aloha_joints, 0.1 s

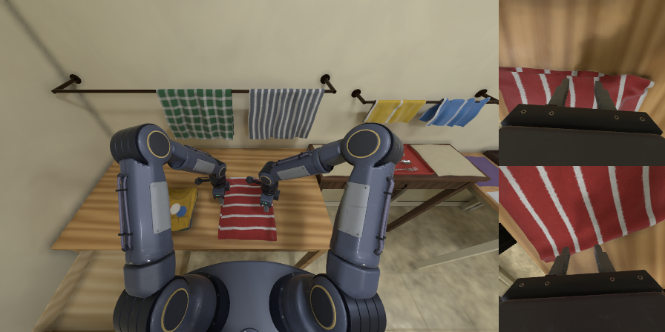R joints -3 49 18 107 -51 47 -12, 421 -84 904, -3 -4 -100, 95 -32 -2, 44. L joints -8 52 -2 98 -31 36 123, 481 135 870, 0 0 -100, 100 -1 0, 45. Torso joints 586. Base. Head 0 49. Camera 52 0 1597, 66 0 -75, 0 -100 0
[-0.144, 0.910, -0.043, 1.713, -0.545, 0.633, 2.143, 0.41, -0.059, 0.854, 0.318, 1.871, -0.882, 0.821, -0.215, 0.40, 0.586, 0.000, 0.000, 0.000, 0.000, 0.851]

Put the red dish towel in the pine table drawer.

[-0.147, 0.905, -0.047, 1.728, -0.548, 0.623, 2.147, 0.41, 0.020, 0.873, 0.354, 1.840, -0.929, 0.814, -0.366, 0.40, 0.585, 0.000, 0.000, 0.000, -0.002, 0.851]
